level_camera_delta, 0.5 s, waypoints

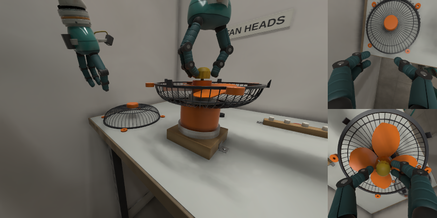R 94 -17 270, 0 100 0, -98 0 -21, 39, tips 0 -29 146, 12 27 147, -12 27 147. L -207 18 361, 2 95 31, 77 18 -61, 53, tips 0 35 145, 12 -35 147, -12 -34 146. Base. Head 15 16. Camera 164, 0 27 96, 100 0 0

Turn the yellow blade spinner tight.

R498499502500375498501t500499500i500501500m500500500 L500500500500500500501t500500500i500499500m500499500 B500500500
